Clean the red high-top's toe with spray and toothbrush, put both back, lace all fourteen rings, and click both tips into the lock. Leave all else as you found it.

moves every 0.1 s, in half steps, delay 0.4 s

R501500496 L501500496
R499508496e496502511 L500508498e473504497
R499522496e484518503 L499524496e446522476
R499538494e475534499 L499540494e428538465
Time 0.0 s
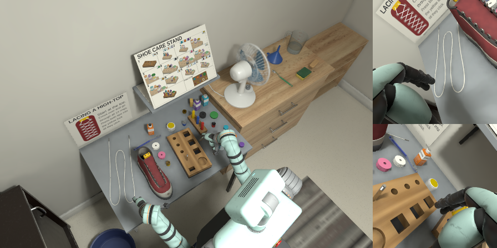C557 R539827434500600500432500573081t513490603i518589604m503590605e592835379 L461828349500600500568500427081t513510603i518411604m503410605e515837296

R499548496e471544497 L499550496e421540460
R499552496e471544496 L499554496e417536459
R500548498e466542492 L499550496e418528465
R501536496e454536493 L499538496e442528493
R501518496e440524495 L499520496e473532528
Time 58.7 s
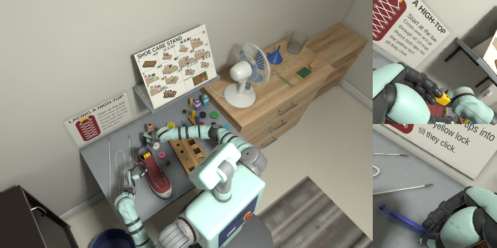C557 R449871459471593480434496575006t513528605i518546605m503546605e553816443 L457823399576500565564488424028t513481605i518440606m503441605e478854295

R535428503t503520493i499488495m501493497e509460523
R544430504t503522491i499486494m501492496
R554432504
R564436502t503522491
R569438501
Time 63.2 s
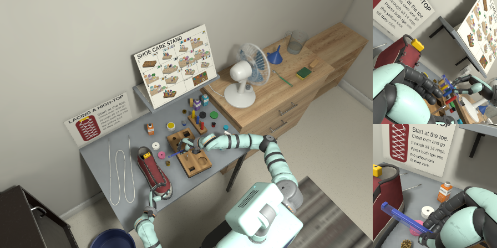C557 R502829425452583470444498583006t513529604i518547606m503546605e611803422 L486825373582491556555483418028t513481605i518440606m503441605e499854270

R498474458476506525500 L503510504501504485500
R498484458476508525500i498485493 L505508503
R498496458477508527500t503520492i496488494m500492496 L505504505501500496500
R498502458479508527500t504522491i495488494 L507500505500500498500
R497506456479508527500t505523491m500491496 L509498502
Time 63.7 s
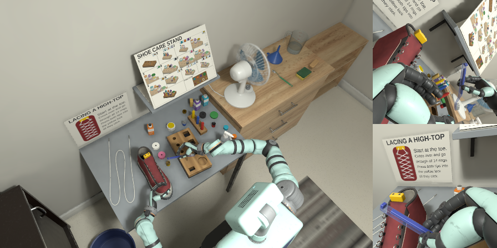C557 R501820413431559458450504587005t513529605i519546606m504546605e615811419 L486828374582478552548477415028t513481605i518440606m503441605e500855272

R497508456477506527500 L509498502
R497506456477506527500t504520492i500488495m499493496e496564446 L509500502
R497506456476508525500t503522491i500487494e492562436 L509500502
R498506458476508525500t502517494i500490496m500496498e489564425 L509500502
R497506456477508527500t501517494e490562416 L509498502
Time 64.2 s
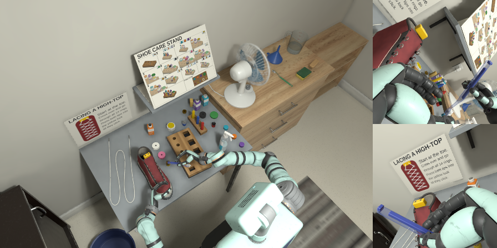C557 R500817402417531454455512589005t513528605i517546605m504546605e616828409 L487828376582474551546475415028t513481605i518440606m503441605e501855273

R498508458478508525500t501518493i500488495 L509498502
R498504470485506519500t501520492i500487494m500494497 L516496507
R499504482492504512500t501516494i500489495m500495497 L523494514
L530492519e491498506
R502502498 L532492518e491496504
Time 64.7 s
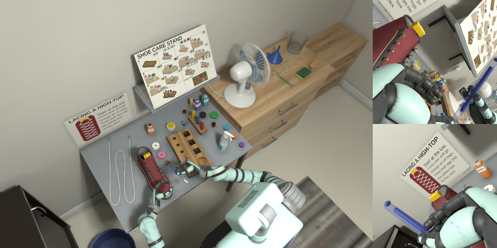C557 R498817390410499457457521588005t514528605i517547606m504546605e614846390 L490827377582474551545475415028t513481605i518440606m503441605e502855274

Rm500495498 L520496510e497498507
L509500502e499500504
hold
hold
hold
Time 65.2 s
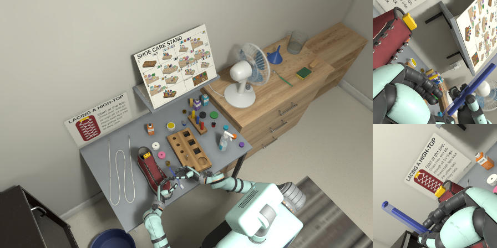C557 R498817386409487460458524588006t514528605i518546605m504546605e613852379 L496825381582474551546475415028t513481605i518440606m503441605e502855276

hold
R502502500
L504500497
hold
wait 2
L507500505t500494500i500506500m500504500
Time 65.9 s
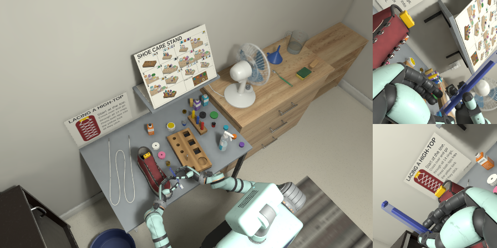C557 R498817386409487460458524588006t514528605i518547605m503546605e613852379 L497825382582475551546475415028t513481605i518440606m503441605e502855276

L514498509502502502500
L511500506t500494500i500506500m500504501
Lt500495500i500506500m500504501
R500502498 Lt500495500i500506500m500505500
Lt500495500i500506500m500506500
R502502498 Lt500495500i500507500m500506500
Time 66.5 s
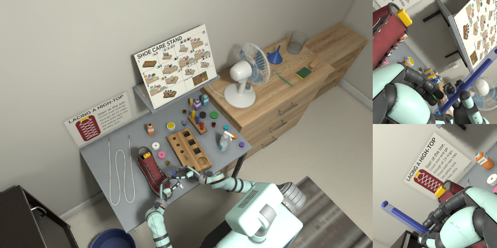C557 R498817386409487460458524588006t514528605i518547605m503546605e613852379 L498825383582474551545476414021t513477605i518444606m503443605e503855277

Lt499500500i500502500m500506500
Li500501499m500506500
Lt500497499i500502498m500502499
Lt501485495i499512496m500503498
Lt503474490i499518493m500506496
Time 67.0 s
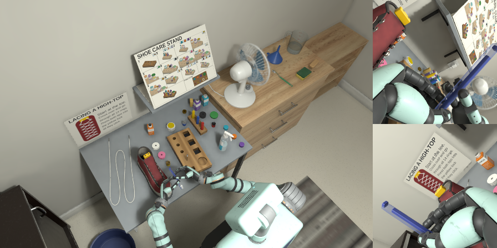C557 R498817386409487460458524588006t514528605i518546605m503546605e613852379 L499825383583474550545476414009t513472605i518451606m503450606e503855277

Lt504468485i498523490m501510495
Rt500517494 Lt503470485
Lm501510495
hold
Rt501513496i499492498m501496498
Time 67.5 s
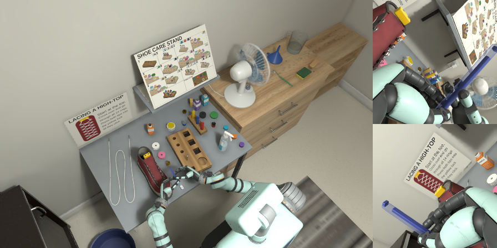C557 R498817386409487460458524588006t514528605i518546605m503546605e613852379 L499825383583475550545476414005t513471605i518453606m503453605e503855277

Rt500505499i500497499m500498499
Rt500499500i500501500m500501500
Rt500499500i500502500
Rt500499500i500503500m500502500
Rt500499500i500503500m500503500
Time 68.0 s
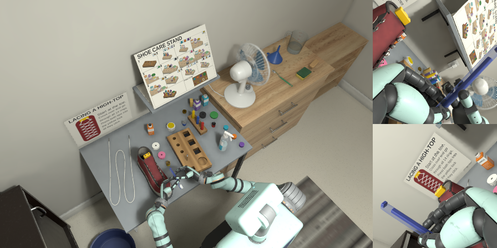C557 R498817386409487460458524588006t513528605i518546605m503546605e613852379 L499825383583475550545476414004t514469604i518453606m504453606e503855277

Rt500495499i500506500m500508500
Rt500490499i500511500m500513500
Rt500490499
Rt500495500i499507500
Rt500501500m500502500
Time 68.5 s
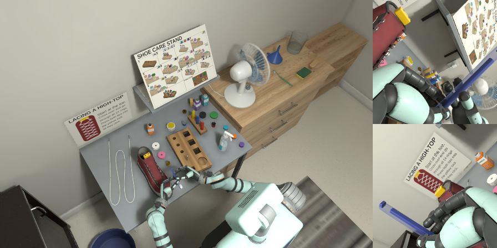C557 R498817386409487460458524588011t513525605i518549605m503548605e613852379 L499825383583474550545476414004t513469604i518453606m504453606e503855277

hold
Lt506471486m500512494
hold
R506502501
R526504509
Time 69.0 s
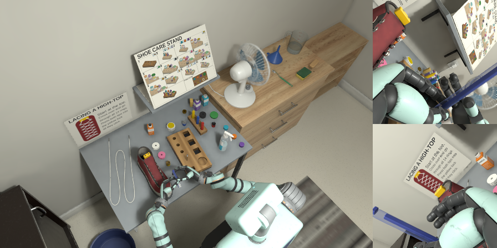C557 R498817386409487460458524588032t513516604i518560605m503561605e613852379 L499825383583475550545476414004t511470604i518454606m504452606e503855277

R549508519
R555508522 L504502497499500504500
R549506519500498498500 L504506497498498511500
R535500514501498496500 L506512497496496521500
R522496508505498493500 L507516495494494530500
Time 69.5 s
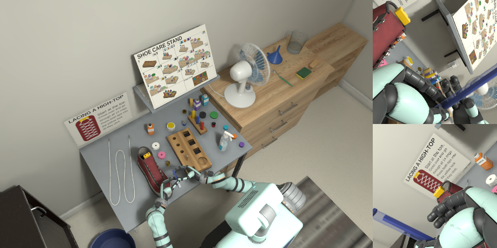C557 R500818387409487460458524588030t513518604i517560605m503561605e616851380 L499825383583474550545476414004t512470604i518454606m503453606e503855277

R516494507504498491500e516472540 L507518493492492534500
R515494505504498491500e516470542 L507518493492492534500
R517494505504496491500e515474536 L509518492492492534500
R520494506504496491500 L509518492492492534500
R518494507504498491500 L509518494492494534500t507471485m501512493
